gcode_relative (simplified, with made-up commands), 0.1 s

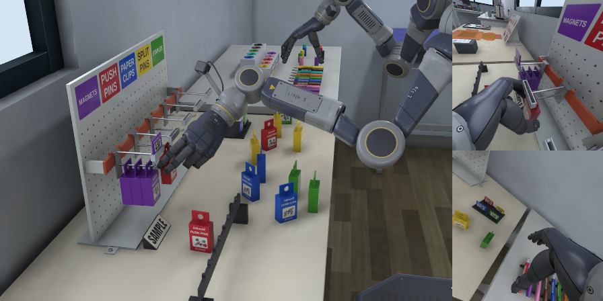R 462 -323 983, 0 0 -100, 100 0 0, 96, tips 15 -12 123, 21 106 124, 4 106 125, -13 107 122, -28 104 102. L 683 381 932, 69 0 -72, 0 -100 0, 59, tips 15 -10 125, 24 -83 125, 7 -84 125, -10 -40 66, -22 -40 59. Base. Camera 335 1330 1388, 21 -89 -40, -98 -22 -3

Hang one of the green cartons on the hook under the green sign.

T2 G91 G1 X-10.1 Y0.2 Z-0.5 A0.0 B0.0 C0.0 S58.8
